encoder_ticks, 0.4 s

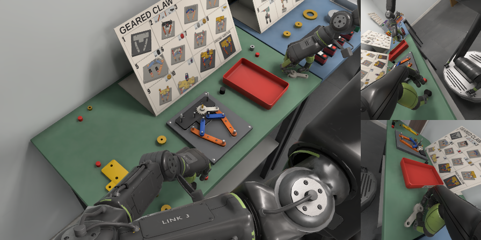R joints 69 91 -106 109 120 -27 -65, 332 -364 9, 1 3 -100, 61 80 3, 12, tips 17 28 106, 17 66 108, 6 43 74, -10 40 66, -22 40 59. L joints 105 65 -141 129 101 -26 -47, 277 178 46, -2 0 -100, -1 100 0, 25, tips 15 -26 125, 23 -67 125, 6 -67 125, -10 -40 66, -21 -39 60. Torso joints 386. Base. Camera 16 492 915, 40 -40 -82, -70 -71 0
2833,3080,838,3292,3417,1740,1314,12,17,28,106,17,66,108,6,43,74,-10,40,66,-22,40,59,3240,2784,440,3518,3201,1753,1514,25,15,-26,125,23,-67,125,6,-67,125,-10,-40,66,-21,-39,60,386,0,0,2048

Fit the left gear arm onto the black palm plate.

2828,3075,834,3288,3424,1749,1303,11,17,30,106,17,64,108,7,43,74,-10,40,65,-21,40,59,3240,2784,440,3518,3201,1753,1514,26,15,-27,125,23,-67,125,6,-67,125,-10,-41,66,-21,-40,60,386,0,0,2048
